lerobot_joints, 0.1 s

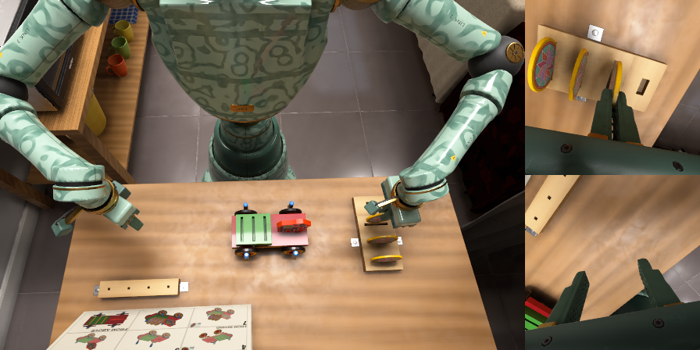R joints 54 53 -61 111 104 -114 120, 419 -266 169, 0 1 -100, -53 -85 -1, 60. L joints 52 67 -71 106 94 -90 -18, 396 363 111, 0 1 -100, -100 -10 0, 4. Torso joints 380. Base. Camera 640 38 885, -42 2 -91, 1 100 1
{"right_j1.pos": 53.6, "right_j2.pos": 52.9, "right_j3.pos": -60.5, "right_j4.pos": 110.9, "right_j5.pos": 103.9, "right_j6.pos": -113.8, "right_j7.pos": 120.4, "right_grip.pos": 54, "left_j1.pos": 52.2, "left_j2.pos": 66.6, "left_j3.pos": -71.0, "left_j4.pos": 106.2, "left_j5.pos": 94.5, "left_j6.pos": -89.6, "left_j7.pos": -18.2, "left_grip.pos": 3, "t1.pos": 379.9, "forward.pos": 0.0, "left.pos": 0.0, "turn_left.pos": 0.0}

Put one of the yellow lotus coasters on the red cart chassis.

{"right_j1.pos": 53.6, "right_j2.pos": 52.9, "right_j3.pos": -60.5, "right_j4.pos": 110.9, "right_j5.pos": 103.9, "right_j6.pos": -113.7, "right_j7.pos": 120.3, "right_grip.pos": 54, "left_j1.pos": 56.5, "left_j2.pos": 65.1, "left_j3.pos": -71.2, "left_j4.pos": 110.5, "left_j5.pos": 98.7, "left_j6.pos": -96.4, "left_j7.pos": -2.5, "left_grip.pos": 0, "t1.pos": 379.9, "forward.pos": 0.0, "left.pos": 0.0, "turn_left.pos": 0.0}
